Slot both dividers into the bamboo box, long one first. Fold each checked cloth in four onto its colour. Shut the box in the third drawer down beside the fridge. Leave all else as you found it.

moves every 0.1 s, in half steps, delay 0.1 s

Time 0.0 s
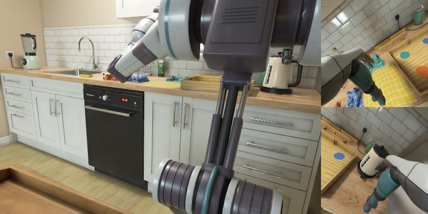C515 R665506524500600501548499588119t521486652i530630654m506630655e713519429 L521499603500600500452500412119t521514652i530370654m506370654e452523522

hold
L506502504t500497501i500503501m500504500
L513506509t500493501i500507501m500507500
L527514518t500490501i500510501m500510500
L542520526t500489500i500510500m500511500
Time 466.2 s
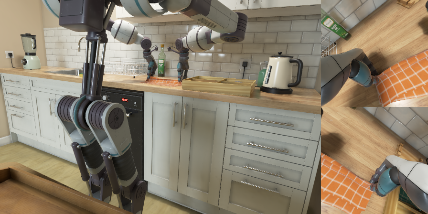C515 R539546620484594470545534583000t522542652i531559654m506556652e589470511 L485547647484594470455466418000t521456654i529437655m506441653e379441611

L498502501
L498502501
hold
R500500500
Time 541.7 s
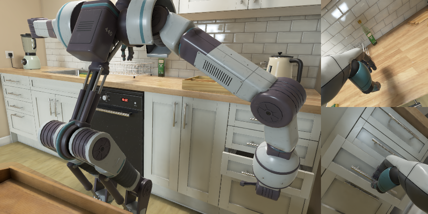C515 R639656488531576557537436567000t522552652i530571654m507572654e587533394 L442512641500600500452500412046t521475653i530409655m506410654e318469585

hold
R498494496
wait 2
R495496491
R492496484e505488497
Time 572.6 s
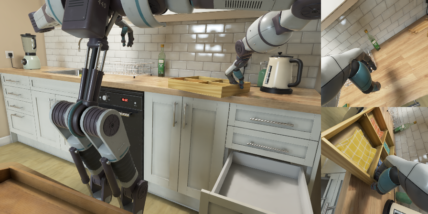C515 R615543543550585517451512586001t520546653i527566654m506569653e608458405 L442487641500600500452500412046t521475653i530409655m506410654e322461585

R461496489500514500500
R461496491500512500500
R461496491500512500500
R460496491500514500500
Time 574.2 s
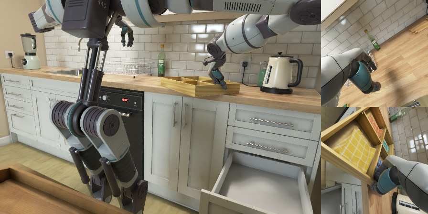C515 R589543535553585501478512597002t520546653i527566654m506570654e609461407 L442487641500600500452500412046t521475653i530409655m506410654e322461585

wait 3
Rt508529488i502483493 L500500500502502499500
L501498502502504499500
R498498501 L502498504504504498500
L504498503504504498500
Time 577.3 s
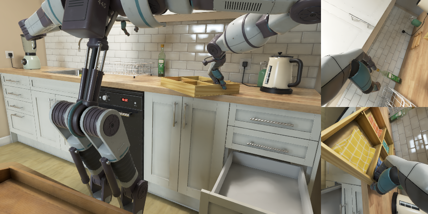C515 R589543535553585501479512597002t521546653i529566655m506570654e609460408 L449463655525569568417551479046t521475653i530409655m506410654e313473574

L493460504538510503500e486504482
Rt507530488 L490458503540510504500e486500480
L489462501543510505500e482496478
L490460498544508507500e480488479
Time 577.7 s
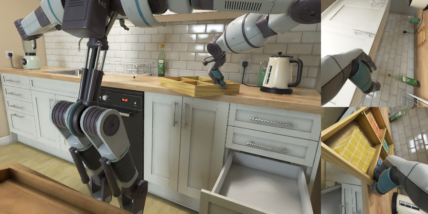C515 R589543535553585501479512597002t521546653i529566655m506570654e609460408 L447453657530548583414551501046t521475653i530409655m506410654e310473569

L495462494545508509500e478480480
L500466487548512511500e481470480
L506476477548516516500e478462480
L516486465548518520500e480452483
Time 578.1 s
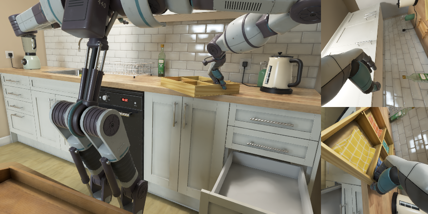C515 R589543535553585501479512597002t521546653i529566655m506570654e609460408 L447444655535519592412540525046t521475653i530409655m506410654e306468565

L526500455546522524500e488444490
L534514447542528526500e487440491
L537530441538532530500e493438495
L538548433536536535500e497434499
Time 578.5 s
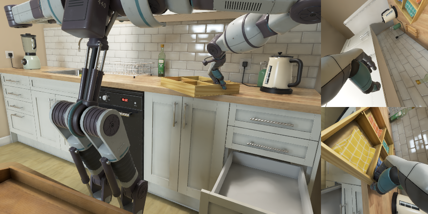C515 R589543535553585501479512597002t521546653i529566655m506570654e609460408 L454444644550496587414512550046t521475653i530409655m506410654e302458562

L535560428533538537500e500434500
L531572424529540539500e505432506
L523586423525540544500e510434511
L515596425522540547500e514434513
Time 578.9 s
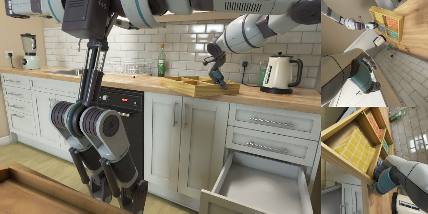C515 R589543535553585501479512597002t521546653i529566655m506570654e609461408 L463458627574494567434475570046t521475653i530409655m506409654e302445562

L503606427521542550500e517434516
R500500500498502501500 L490616431520542553500e524438521
R500498500 L477614438518540554500e531440525
L465616444516538557500e532440527
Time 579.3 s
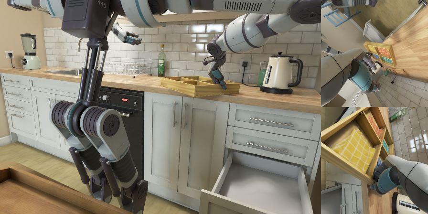C515 R589543535552585501479512597002t521546653i529566655m506570654e609460408 L462485608590518540478441578046t521475653i530409655m506409654e307430567

L453614452516538557500e535442529
L444608461516536557500e541444533
L436598472517534559500e545444535
L430590482518532558500e548450536
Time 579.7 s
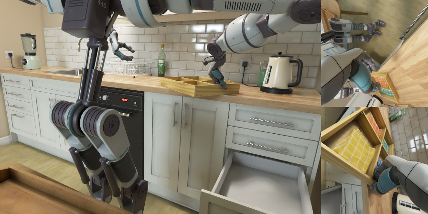C515 R589543535552585501479512597002t521546653i529566655m506570654e609460408 L450511599584551519525431568046t521475653i530409655m506409654e314421573

L427580494519530555500e550456537
L428570503521530554500e552464541
L428558512521528554500e555468542
L431548519524526551500e558466540
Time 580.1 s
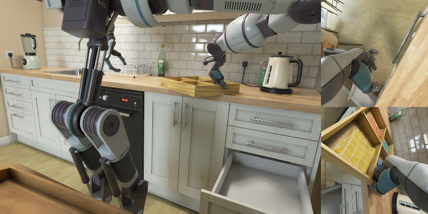C515 R589543535552585501479512597002t521546653i529566655m506570654e609460408 L434527599563577512565440547046t521475653i530409655m506409654e323415580

L437540526525524548500e558474540
L447526532527524544500e556482539
L454518537528522542500e556486539
L462512540528522537500e557490536
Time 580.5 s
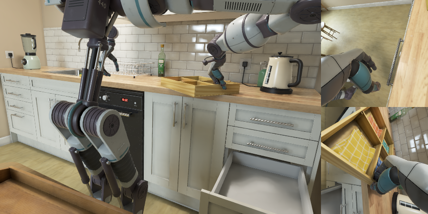C515 R589543535552585501479512597002t521546653i529566655m506570654e609460408 L422534604541589518586455525046t521475653i530409655m506409654e331412586

L472506541527520536500e555494537
L480500540528520533500e550500535
L490494541530520527500e552498532
L497494538530518523500e547502530
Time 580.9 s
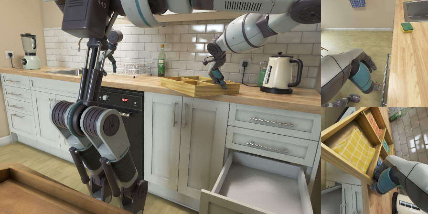C515 R589543535552585501479512597002t521546653i529566655m506570654e609460408 L415535614523592531597475502046t521475653i530409655m506409654e341411593

L501494533529518521500e544506529
L509488531527518518500e542504526
L515486528526516516500e540508526
L517486525524514512500e539510523
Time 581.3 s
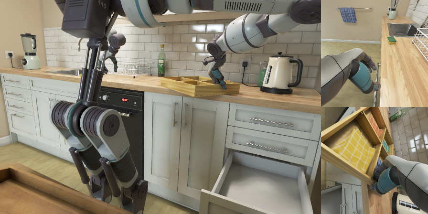C515 R589543535552585501479512597002t521546653i529566655m506570654e609460408 L416533622515587546598491484046t521475653i530409655m506409654e351412599

L520488521523514511500e536508522
Re500504500 L521488519522514509500e532514519
L523486515522514507500e529512517
L524486512520512503500e525510514
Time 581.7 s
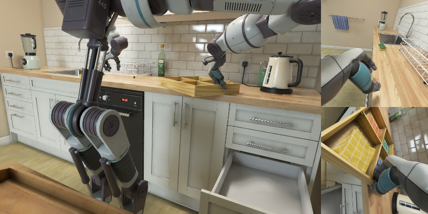C515 R589543535552585501479512597002t521546653i529566655m506570654e609461407 L421530627515579559596502473046t521475653i530409655m506409654e358415603

L520492508517510503500e527514513
L520490508515510503500e522510511
L521490505513510503500e516506510
Rt508530487i500485493 L517494503512508501500e513512509
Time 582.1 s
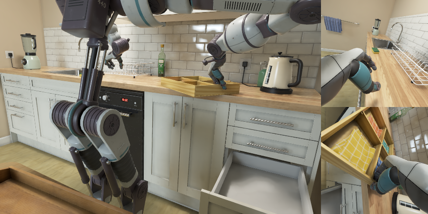C515 R589543535552585501479512597002t521546653i529566655m506570654e609460408 L426527630518573566594508466046t521475653i530409655m506409654e364417606

L515494503509506500500
L511494503507504501500
L507498501504504500500
L504498500504504500500
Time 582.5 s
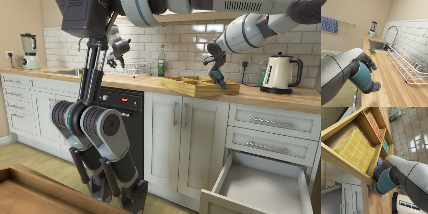C515 R589543535552585501479512597002t521546653i529566654m506570654e609460407 L429526630520569570592510463046t521475653i530409655m506409654e367418608

L503498501
hold
L500500500
hold
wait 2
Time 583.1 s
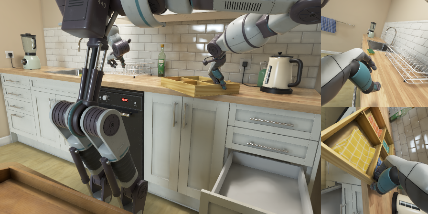C515 R589543535552585501479512597002t522546653i529566654m506570654e609460407 L429526630521567571592511462046t521475653i530409655m506409654e368418608

L498498501
L499496503501498497500
L497496504
L496494506501496497500
L496492509501496497500e482502496
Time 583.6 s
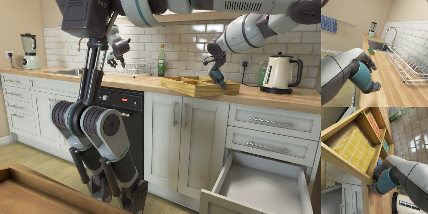C515 R589543535552585501479512597002t521546653i529566654m506570654e609460407 L429525631522567571592510463046t521475653i530409655m506409654e367418608

L494490510502496495500
L490488512502494495500
L489484514502494495500
L491482518504492494500
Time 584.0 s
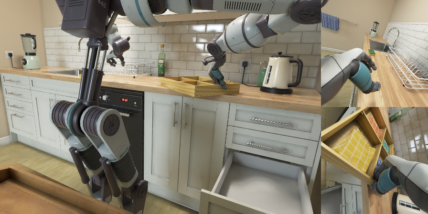C515 R589543535552585501479512597002t522546653i529566654m506570654e609460407 L428522633521565573594507467046t521475653i530409655m506409654e363418606

L489480519503492492500
Rm500492496 L488480520503492489500
L486476521503490489500
L484474522503490489500
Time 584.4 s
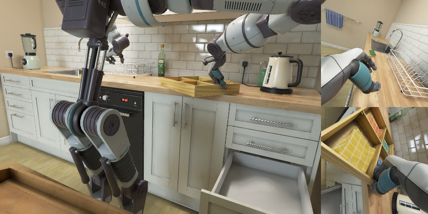C515 R589543535552585501479512597002t521546653i529566654m506570654e609460407 L425518638521562576596501473046t521475653i530409655m506409654e358417604

L484472522503490489500
L482470523505488488500
L481468525504488487500
L478468527505486484500
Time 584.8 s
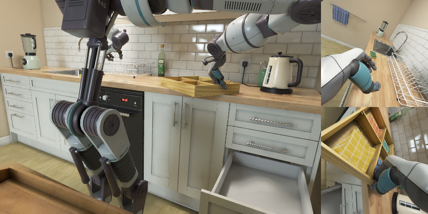C515 R589543535552585501479512597002t521546653i529566654m506570654e609460407 L422511643519558579598494481046t521475653i530409655m506409654e351416600

L475466526505486484500
L475464526505486484500e456510475
L475462526506486481500
L471460526506486481500
